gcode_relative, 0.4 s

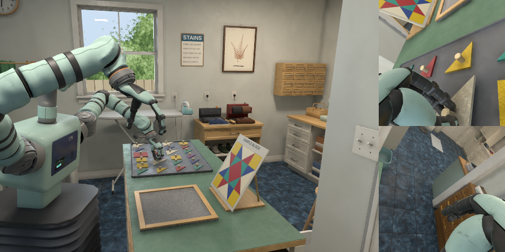R 499 -308 1287, 0 0 -100, 94 -34 0, 81, tips 13 -10 103, 18 89 104, 3 90 105. L 376 437 927, 0 0 -100, -86 50 0, 6, tips 13 -28 104, 20 -46 105, 5 -49 105. Base. Camera 658 -953 1447, -7 97 -23, 100 8 1

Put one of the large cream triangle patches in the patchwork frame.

T1 G91 G1 X-0.3 Y-0.3 Z0.1
T2 G91 G1 X-0.7 Y-1.0 Z32.7 A0.0 B0.0 C0.0 S4.2
